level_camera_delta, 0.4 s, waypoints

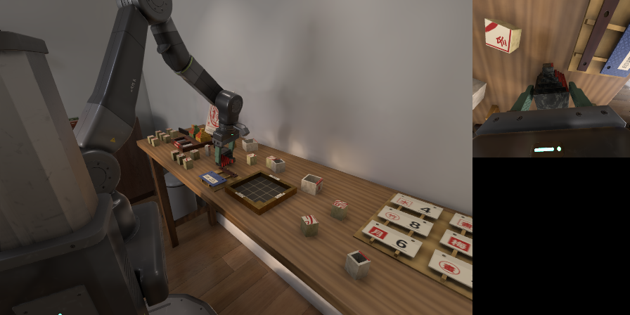R -69 361 828, -17 98 13, -60 0 -80, 70. Base. Camera 396, -2 41 91, 100 6 0

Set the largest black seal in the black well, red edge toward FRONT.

R501501498529500540500 B500500500
